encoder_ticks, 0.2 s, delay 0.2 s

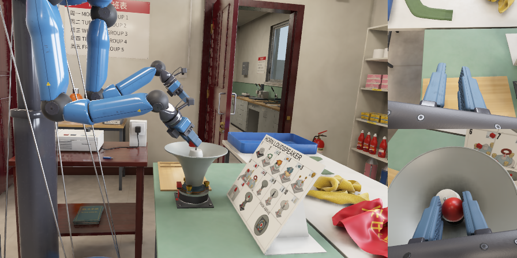R joints -10 -2 104 28 -63 142, 533 -38 247, 52 52 -68, 71 -71 0, 31. L joints 25 -12 135 10 -79 160, 461 351 354, 70 14 -70, 9 -99 -11, 22. Torso joints 826. Base. Camera 641 -1115 493, -10 98 -18, 99 11 5
1929,2026,3237,2362,1326,3661,31,2331,1914,3585,2161,1154,3867,22,826,0,0,2048

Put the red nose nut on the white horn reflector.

1909,2035,3220,2351,1342,3677,20,2332,1914,3585,2162,1155,3866,22,826,0,0,2048
